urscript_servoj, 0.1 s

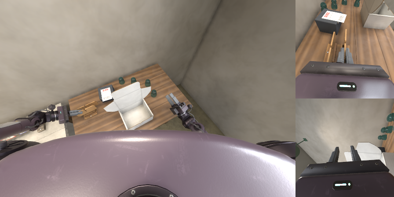R joints -24 28 -16 94 -9 54 -72, 423 -134 225, 70 60 39, 25 31 -92, 36. L joints 29 77 -92 59 14 63 -129, 366 493 89, 40 -71 -57, -87 -49 0, 4. Torso joints 858. Base. Head 0 62. Camera 118 3 770, 47 0 -88, 0 -100 0
servoj([-0.4124, 0.4846, -0.2747, 1.6415, -0.1600, 0.9352, -1.2490]) # right
rq_move(171) # right
servoj([0.5019, 1.3381, -1.6049, 1.0280, 0.2378, 1.0982, -2.2480]) # left
rq_move(246) # left
set_torso([0.858])
set_base([0.000, 0.000, 0.0000])
set_head([0.0021, 1.0819])

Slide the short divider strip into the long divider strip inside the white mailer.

servoj([-0.4133, 0.4850, -0.2743, 1.6424, -0.1600, 0.9348, -1.2488]) # right
servoj([0.4200, 1.4701, -1.5704, 1.2383, 0.3233, 1.0402, -2.1691]) # left
rq_move(255) # left
set_base([0.000, 0.000, 0.0001])
